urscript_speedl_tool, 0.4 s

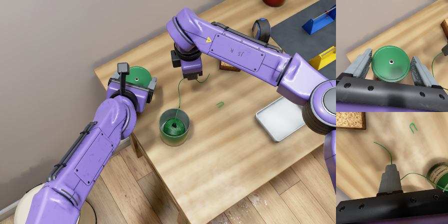R 67 818 467, 12 99 2, 11 0 -99, 0. L -84 804 448, 15 57 81, 96 11 -25, 83. Camera 892, 0 92 40, 100 0 0

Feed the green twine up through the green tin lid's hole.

speedl(in_tool([0.014, 0.032, -0.116, 0.00, 0.00, 0.00]), a=5) # right
rq_move(253) # right
speedl(in_tool([-0.015, 0.044, -0.202, 0.10, 0.02, 0.70]), a=5) # left
rq_move(57) # left
